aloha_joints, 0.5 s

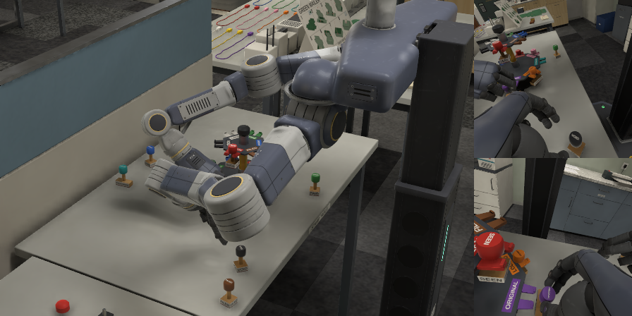R joints -23 76 -93 27 113 -109 -104, 387 71 88, -11 -37 -92, -96 27 1, 17, tips 15 29 124, 23 62 125, 6 60 125, -10 43 56, -22 41 51. L joints 83 79 -112 105 118 -71 -59, 271 229 96, -40 -7 -91, -17 99 0, 41, tips 15 -18 125, 24 -75 126, 6 -74 126, -10 -41 66, -21 -39 59. Torso joints 598. Base. Camera -366 1414 1005, 41 -78 -47, -89 -46 1
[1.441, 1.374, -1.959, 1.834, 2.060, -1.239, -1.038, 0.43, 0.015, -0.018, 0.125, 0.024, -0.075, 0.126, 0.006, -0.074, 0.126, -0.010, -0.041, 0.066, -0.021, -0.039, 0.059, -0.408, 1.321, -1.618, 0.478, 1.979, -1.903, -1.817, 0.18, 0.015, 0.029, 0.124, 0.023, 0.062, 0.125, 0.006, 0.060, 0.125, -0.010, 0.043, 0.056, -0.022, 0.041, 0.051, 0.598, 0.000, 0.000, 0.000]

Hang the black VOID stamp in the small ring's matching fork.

[1.485, 1.328, -2.042, 1.858, 1.990, -1.190, -1.061, 0.29, 0.015, -0.025, 0.125, 0.024, -0.068, 0.126, 0.006, -0.068, 0.126, -0.010, -0.041, 0.066, -0.021, -0.039, 0.059, -0.310, 1.314, -1.611, 0.610, 1.972, -1.869, -1.776, 0.02, 0.016, 0.042, 0.121, 0.022, 0.057, 0.123, 0.006, 0.052, 0.121, -0.010, 0.043, 0.056, -0.021, 0.041, 0.051, 0.598, 0.000, 0.000, 0.000]
